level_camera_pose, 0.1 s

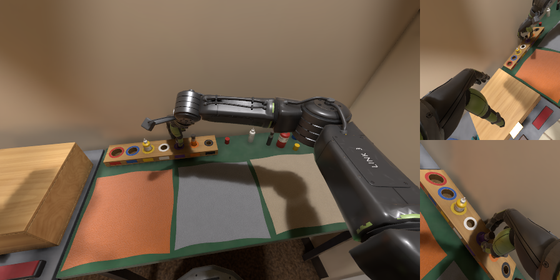R -117 428 433, 0 100 1, -50 -1 87, 35, tips 15 23 124, 24 72 125, 6 73 125, -10 40 65, -21 39 59. L -485 181 151, 0 100 -1, -21 -1 -98, 96, tips 15 12 123, 21 -106 124, 4 -106 125, -13 -107 122, -28 -104 102. Base. Head -8 45. Camera 493, 0 71 71, 100 0 0
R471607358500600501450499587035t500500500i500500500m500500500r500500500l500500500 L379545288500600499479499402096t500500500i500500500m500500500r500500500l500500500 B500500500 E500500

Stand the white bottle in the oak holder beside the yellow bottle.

R471599358500600501450499587036t500498500i501500500r500500501l501500500
